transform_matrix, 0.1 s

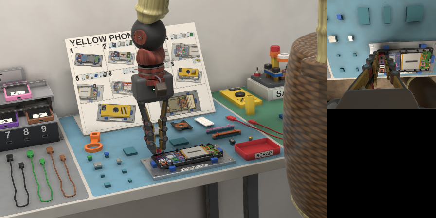R 483 252 862, 2 0 -100, -20 -98 0, 15. Base. Camera -623 825 1386, 83 -45 -33, -50 -87 -7
matrix: 0.980 -0.198 0.016 0.483 -0.198 -0.980 -0.004 0.252 0.017 0.001 -1.000 0.862; gripper: 0.015
base: 0.000 0.000 0.000

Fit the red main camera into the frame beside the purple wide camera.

matrix: 0.980 -0.198 0.019 0.483 -0.198 -0.980 -0.006 0.252 0.020 0.002 -1.000 0.858; gripper: 0.010
